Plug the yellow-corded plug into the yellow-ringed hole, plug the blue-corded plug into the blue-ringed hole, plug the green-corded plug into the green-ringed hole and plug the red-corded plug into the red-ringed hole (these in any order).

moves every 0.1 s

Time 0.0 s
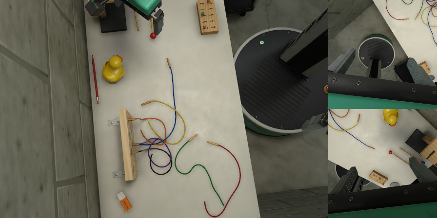C580 R482665332500600500421500562110e504632420 L576639253500600500421500561110e659597211

R502499500500500500492 L502499500
R505502495499504501500
R509508487499509501492
R514515477498518502500
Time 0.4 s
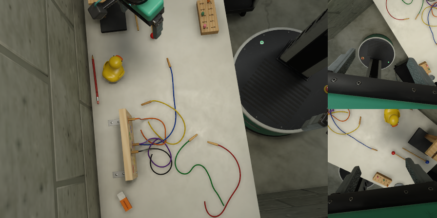C580 R484667329499600499427500568095e504633419 L576639253501600500421500561110e659597211

R518521469497526503492
R521523466497532505500
R520522467497534505492
R518520470497534505500
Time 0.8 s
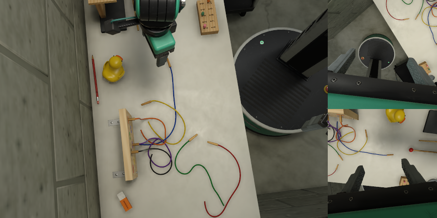C580 R491677315491600497465500594079e500637410 L576639253501600500421500561110e659597211

R517519473498535506492
R517519474499535506500
R516518475500535506492
R515517476500535506500e494511461
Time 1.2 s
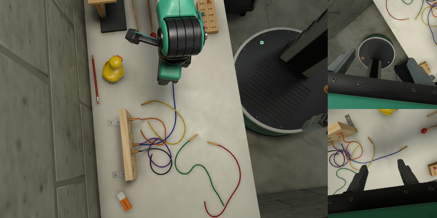C580 R498685304483598503515499599063e497643396 L576639253501600500421500561110e659597211

R515517476501535506492e496512458
R514517476502535506500e498513455
R514517477503534505492e498503457
R514517478503534505500e498491457
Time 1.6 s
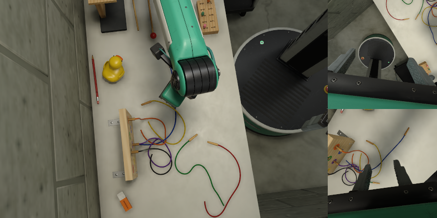C580 R502692295480597514555499583047e496646379 L576639253501600500421500561110e659597211

R515517477504535505492e499484455
R515518478504535504500e502484454
R514518478504535504492e504482455
R513518478505535503500e507491457
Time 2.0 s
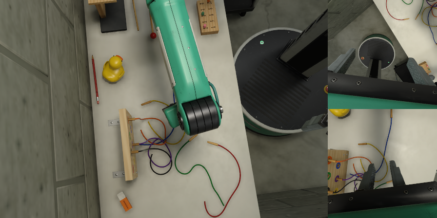C580 R508701284486594531592500540031e496639360 L576639253501600500421500561110e659597211

R514519477505535502492e510506459
R515522477505534501500e512509459
R515524477506534500500e513508462
R514525475506534500500e515513465
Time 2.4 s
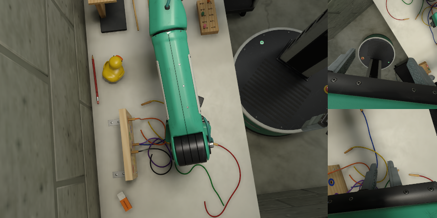C580 R514711274504591542600500490023e500641344 L576639253501600500421500561110e659597211

R516530475505535500500
R514531478504532499500
R512533482504528498500
R509529487503521499500
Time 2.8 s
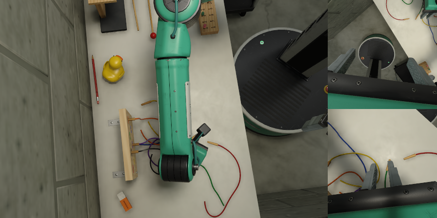C580 R519724265525587542586500449023e506651334 L577639253501600500421500561110e659596211

R506523491502514499500
R503513496500508500500
R502505499
R501500501
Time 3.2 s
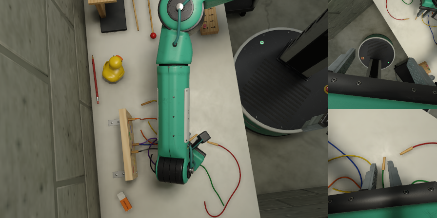C580 R520729263529587540580500441023e509655331 L577639253501600500421500561110e659596211

hold
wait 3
R502498501
hold
R501498501
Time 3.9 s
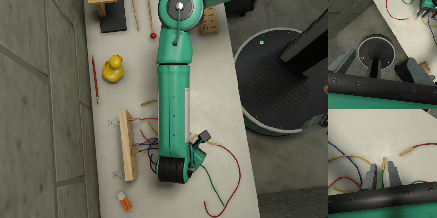C580 R520729264529587540581500441023e509655331 L577639253501600500421500561110e659596211

hold
hold
R501508501
R501516501
R501521501501500500500
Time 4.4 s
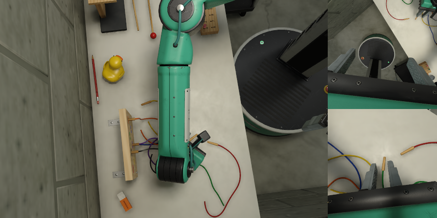C580 R520733264529587540580500441023e510657331 L577639253501600500421500561110e659596211

R500520500
R500516500
R500510500
R501503500
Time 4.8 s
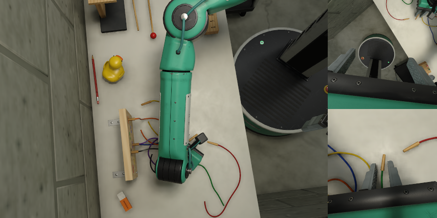C580 R519739263530586541581500441023e512660329 L577639253501600500421500561110e659596211

hold
hold
R501501501500500501477
hold
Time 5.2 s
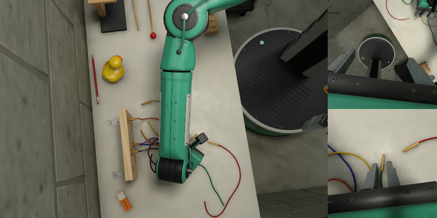C580 R520739263529587541581501441008e512660329 L577639253500600500421500561110e659597211

hold
hold
R500500502
R500493501500499500500
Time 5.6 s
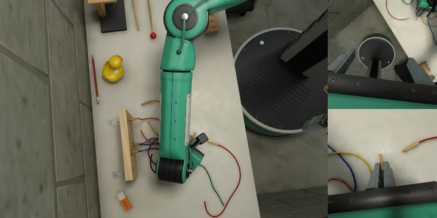C580 R519739263529587541580501441007e512660329 L577639253500600500421500561110e659597211

R501485501500497500500
R501476500500488500500
R500474501500478500500
R498474501501471500500 L502499501
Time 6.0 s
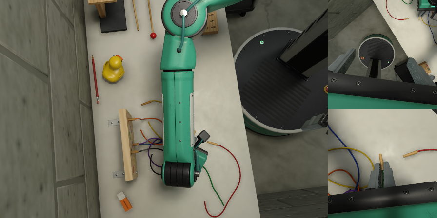C580 R519730264519587546592501460006e511655328 L577639253501600500421500561110e659596211

R496476502501468500500
R495478501501466500500
R494480502501466500500
R492482502501466500500
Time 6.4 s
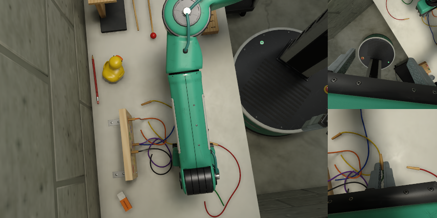C580 R516722264495586551600501508006e510648325 L577639253501600500421500561110e659596211

R491483502501466500500
R490485502501466500500
R488487502501466500500
R486489503500466500500
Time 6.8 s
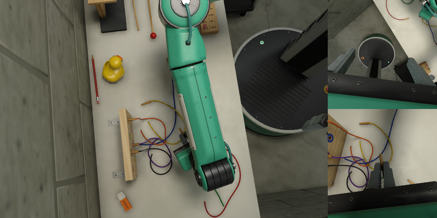C580 R512717264474585545587501549007e508641327 L577639253501600500421500561110e659596211

R486490503500466500500
R485490503500466500500
R484491503501466501500
R483492503500466501500e490483519
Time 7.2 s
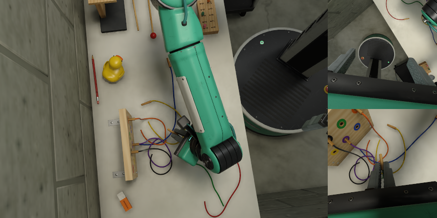C580 R504713266453585525548500588007e504635334 L577639253501600500421500561110e659596211

R482493502500466500500
R479494502500466500500
R476496501500467500500
R474498500500473500500
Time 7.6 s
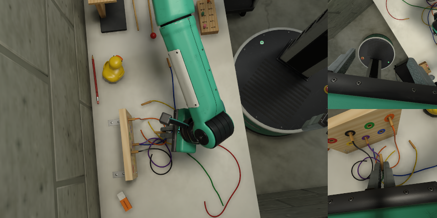C580 R495711266447585501502500600007e499629346 L577639253501600500421500561110e659596211

R474499499500480501500
R477501498500489501500
R482502498
R490502499
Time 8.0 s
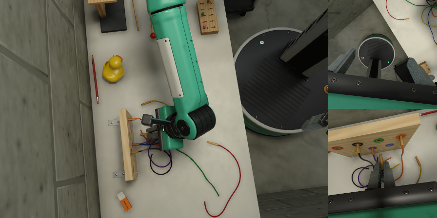C580 R486712265446584494488500599007e497628352 L576639253501600500421500561110e659596211

hold
hold
hold
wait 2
R493499499500499500500
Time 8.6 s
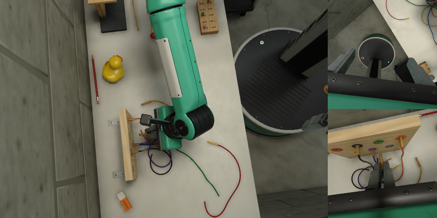C580 R485712265446584494488500599007e497628352 L576639253501600500421500561110e659596211

R485499498
R485498499
R491498500
R495498500
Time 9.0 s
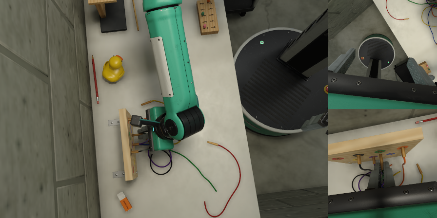C580 R480712265447584494488500599007e497628353 L576639253501600500421500561110e659596211

R495499499
R494499499
R494499499
R493498499
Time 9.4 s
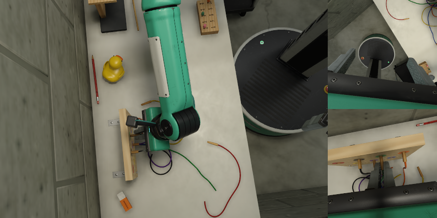C580 R477712264447584494487499599007e497629353 L577639253500600500421500561110e659596211

R492498499
R494498499
R494498499
hold
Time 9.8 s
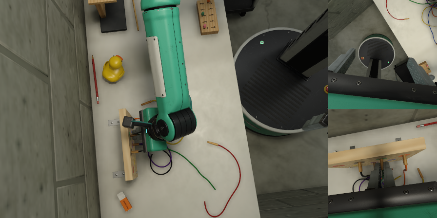C580 R476712264448585494487499599007e497629353 L577639253500600500421500561110e659596211

hold
R498498500
R501498501
R502498501
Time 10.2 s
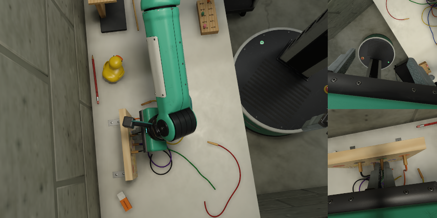C580 R476712264447585494488499599007e497629353 L577639253500600500421500561110e658596211

R502498501499500501511
hold
R502498500500500500500
hold
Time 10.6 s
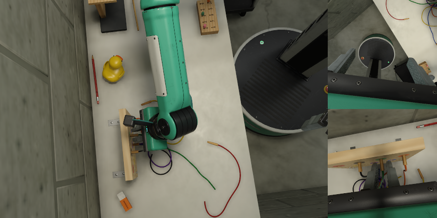C580 R476712264447584493488500599018e497629354 L576639253501600500421500561110e658596211

hold
hold
hold
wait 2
R502499501
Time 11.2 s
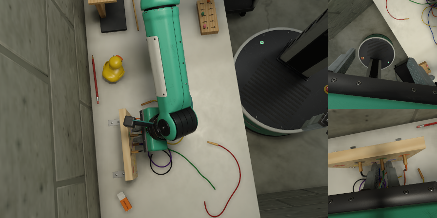C580 R476712264447584493487500599018e497629353 L576639253501600500421500561110e659596211

R503499501500500499483
R503499501
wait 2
R501499500
R498499500
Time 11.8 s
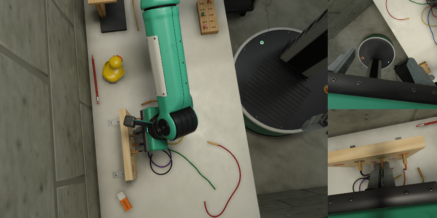C580 R477712264447585493487500599007e497629354 L576639253501600500421500561110e659596211

R495499500
R493498499
R493498499
hold
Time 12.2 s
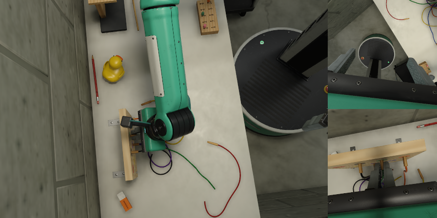C580 R475712264448585494487500599007e497629353 L577639253500600500421500561110e659596211

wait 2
R499498500
R501498501
R502498501
R502498501500500501511
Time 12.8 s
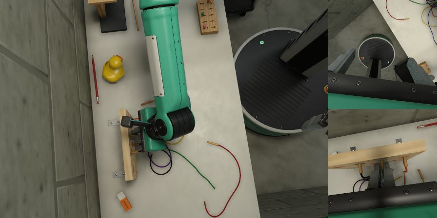C580 R475712264448585493487500599007e497629354 L576639253501600500421500561110e658596211

hold
hold
R501499500
hold
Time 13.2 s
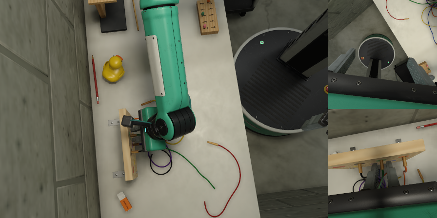C580 R475712264447585493487500599018e497629354 L576639253501600500421500561110e659596211

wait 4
R502498500
hold
hold
hold
R508494501
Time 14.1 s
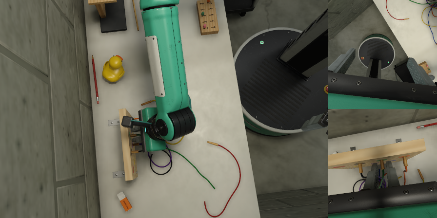C580 R475712264447585493487500599018e497629354 L576639253501600500421500561110e659596211

R516489502
R525482505
R532478508500499500500
R534475517500498500500
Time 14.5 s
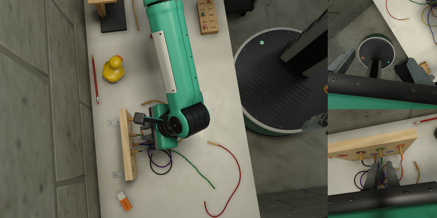C580 R484706266447585493487500599018e497625355 L576639253501600500421500561110e659596211

R531476528500496499500e497484522
R515485539500494499500e495488538
R497497546501493499500e495498548
R485513547501493499500
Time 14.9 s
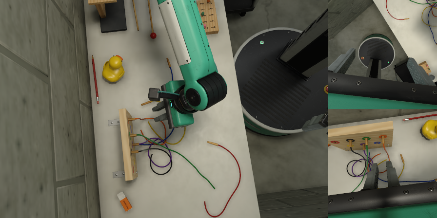C580 R491700280449585489479500598018e495621371 L577639253500600500421500561110e659597211

R483526540501493499500
R487538530501493499500
R492544519500493499500
R497543510500494499500
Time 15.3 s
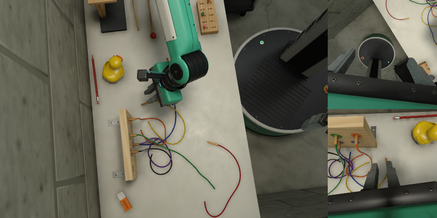C580 R485715293452586484469500595018e495628384 L576639253501600500421500561110e659597211

R499538505500496500500
R501528501500497500500e500511489
R502520501e499506491
R501509501
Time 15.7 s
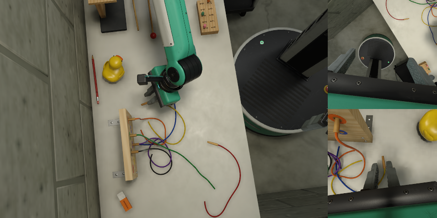C580 R484728294453586482465500594018e494632382 L576639253500600500421500561110e659596211

hold
hold
hold
R501508499
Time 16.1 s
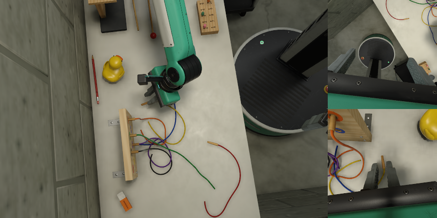C580 R484729295453586482465500594018e494633382 L576639253501600500421500561110e659597212

R501517499
R501522500
R500520500
R501515500
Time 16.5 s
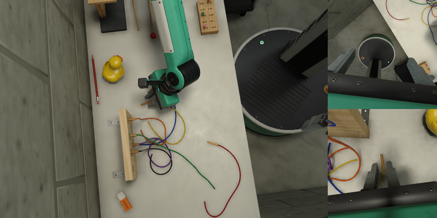C580 R484736294453586482465500594018e494637379 L576639253501600500421500561110e659597212

R501509500
R501504500
hold
hold
